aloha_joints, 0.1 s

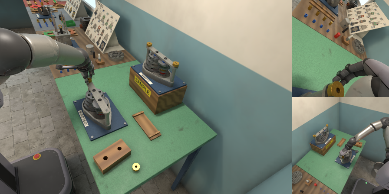R joints 143 31 34 115 139 21 163, 457 -14 138, 0 0 -100, 52 85 0, 22, tips 11 21 104, 19 55 105, 5 57 105, -9 36 47. Torso joints 662. Base. Camera 300 -685 636, 46 59 -67, 84 -54 10
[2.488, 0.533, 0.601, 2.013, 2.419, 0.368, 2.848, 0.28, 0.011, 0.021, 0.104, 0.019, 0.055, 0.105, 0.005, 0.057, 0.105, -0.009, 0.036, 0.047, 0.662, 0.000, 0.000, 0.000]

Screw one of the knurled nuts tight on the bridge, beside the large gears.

[2.546, 0.472, 0.536, 2.036, 2.438, 0.302, 2.940, 0.10, 0.013, 0.041, 0.098, 0.018, 0.047, 0.102, 0.005, 0.047, 0.101, -0.009, 0.036, 0.047, 0.662, 0.000, 0.000, 0.000]
